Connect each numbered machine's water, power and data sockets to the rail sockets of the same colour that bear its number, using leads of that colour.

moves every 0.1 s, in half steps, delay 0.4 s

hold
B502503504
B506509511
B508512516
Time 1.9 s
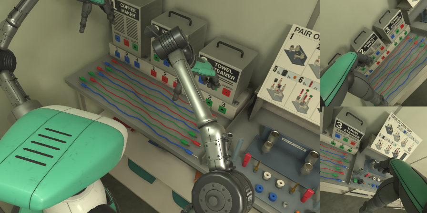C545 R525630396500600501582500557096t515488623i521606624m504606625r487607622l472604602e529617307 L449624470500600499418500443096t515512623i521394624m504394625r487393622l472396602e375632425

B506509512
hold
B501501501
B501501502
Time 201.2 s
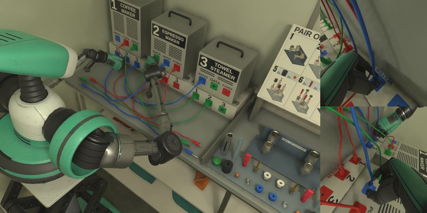C545 R509709522562541567423514563012t515527624i515566626m506543574r490540566l478539559e509700395 L458735568543537583425464555002t512466625i516443627m506455563r490457556l478458551e366718482

hold
hold
hold
hold
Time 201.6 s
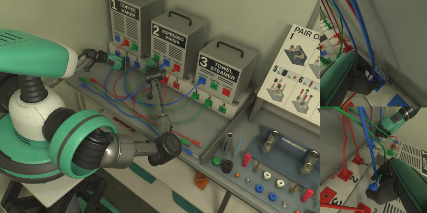C545 R509712522562541567423514563012t515527624i515566626m506543574r490540566l478539559e509700395 L458735568543537583425464555002t512466625i516443627m506455563r490457556l478458551e366718482

R504502503
hold
R504502503
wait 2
L504500503500502500500t506467486
L501498502500504500500t505476490i504523489m500500502r500501502l500501501
L501498502500504500500t504493497i501505496m500502507r500502505l500501503
Lt503505499i499492499m500501510r500504507l501503506
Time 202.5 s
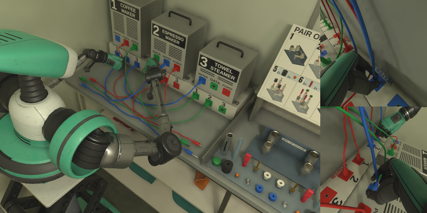C545 R510712522562541567423514563012t515527624i515566626m506543574r490540566l478539559e509700395 L458735568543537583425464555002t512466625i516443627m506455563r490457556l478458551e366718482

Lt503507500i499491499m500501507r500502507l501502507
Lt502507500i498491500m500500505
L495500494i499493500m500500502r500499503
L490498489t500501500i499495500r500500502
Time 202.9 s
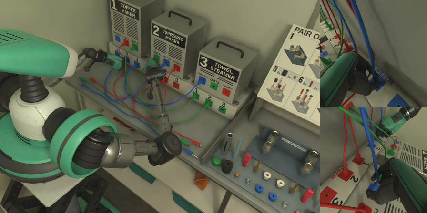C545 R510712523562542566423514563012t515527624i515566626m506543574r490540566l478539559e509700395 L458735568544537582426464557003t513467624i516442626m506456567r490458559l478460553e365718482

L487498486
L484498485i500501500
L489498490i500503500
hold
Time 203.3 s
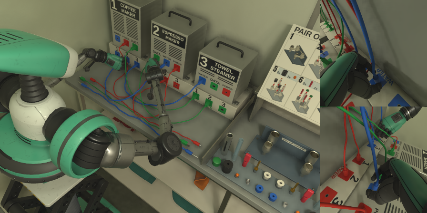C545 R510712523562542566423514563012t515527624i515566626m506543574r490540566l478539559e509700395 L458735567545537582426464557014t515474624i515432625m506456574r490460565l479461559e365718482

hold
hold
hold
R493488499501490502500t500504500i500497500 Lt500498500i500502500
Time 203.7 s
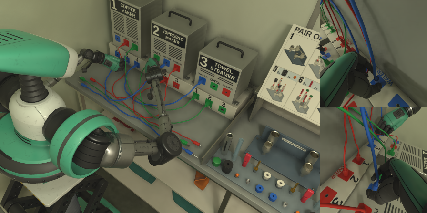C545 R510712523562542567423514563012t515527624i515566626m506543574r490540566l478539559e509700395 L455735565544537582426464557014t515473624i515433625m506456574r490460566l479461559e362719481

R488478497503484501500t500506500i500495500 L502498499t499496500i500504500
R490480498503488501500i500494500
Rt500505500i500494500 Lt500496500i501504500
R500498500500498500500t500505500i501494500 Lt500496500i500504500
Rt500505500i501494500 Lt500496500i500504500
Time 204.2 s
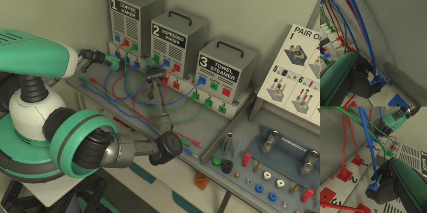C545 R509711523559542569421514560010t515529625i515565626m506543574r490540566l478539559e509700395 L456735565544537582426464557012t515472624i515434625m506456574r490460566l479461559e362719481

Rt500502499i501497499 L500500500t500496500i500504500
Rt500507497i501492497m500500498r500500498l501500499 Lt500496500i500504500
Rm500500497r500500497l501500498 Lt500496500i501505500
Rt500508498i501492498m500500497r500500497l501500497 Lt500498500i500499500
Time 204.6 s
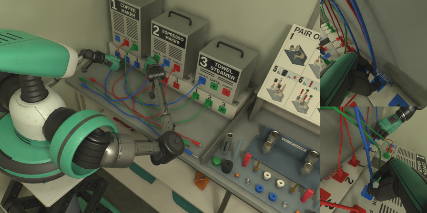C545 R508709523556541572418513556001t515535625i516559626m506543574r490540566l478539559e511698394 L456735565544537582426464557005t515467624i516439625m506456574r490460566l479461559e362719481

Ri501492498m500500497r500500497 Lt500494498i501506498r500500499
Rm500500497r500501498l500501498 Lt500491497i501509497m500500498r500500498l500499498
R504500505 L503500505m500500497r500500497
R508500507 L506500508t501493498m500500497r500500497l501500497
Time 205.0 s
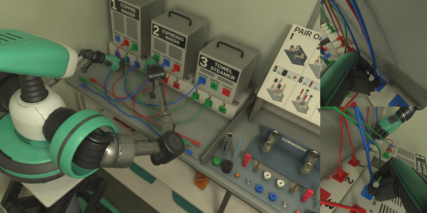C545 R508709522556541572418513556000t515537624i516557625m506544572r490540564l479539558e511698394 L456735565545537582426464557000t515464625i516442626m506456574r490460566l479461559e362719481

R508500507i501492497 Lt501492497i502509497m500500497r500500497l501500498
Lt500493498i501508498m500500497r500500497l500500498
Lm500500497r500499498l500499498
Lt500491497i501508497
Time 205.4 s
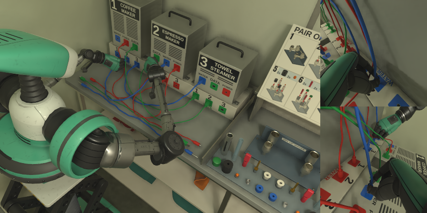C545 R508709523556541572418513556000t515537624i516556626m506544569r490541562l479540555e511698394 L456735565545537582426464557000t515462624i516444625m506456572r490460564l479460557e362719481

R507502505 Lt500492498i501507498
R511502508 L508502512t500491497i501508497
R515502513 L511502515t501490497i502509497r499499499
R517502516 L513502518t500492498i501506498
R519504517 L514502520
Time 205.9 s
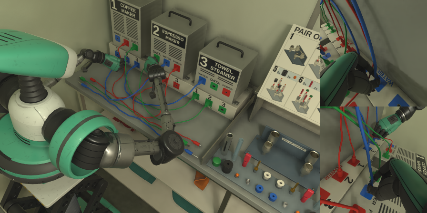C545 R508709523556541572418513556000t516537624i516556626m506544569r490541562l479540555e511698395 L456735565545537581426464557000t515463624i516445625m506456568r490459560l479460554e362719481

Lt500491497i501507497
L508502512t500493498i501507498m500500501r500500501l500500501
hold
hold
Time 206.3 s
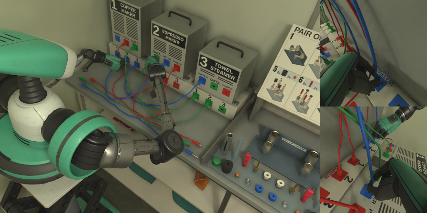C545 R509708524556541572418513556000t516537624i516556626m506544569r490541562l479540555e511697396 L457735566545537582426464557000t516463624i517445625m506456568r490459560l479460554e363718482

R517504512 L511502513
R521504516 L514502515t500491497i501508497
R525504519 L514502515
R528504522 Lm500500499r500500499l501500499
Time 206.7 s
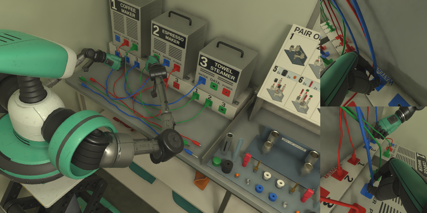C545 R509708524556541572418513556000t516538624i516557626m506544569r490541562l479540555e511697396 L457734566545537581426464557000t516463624i517444625m506456568r490459561l478460555e364718482

Lt500492498i501506498
L508502512
L499500503
L492500493
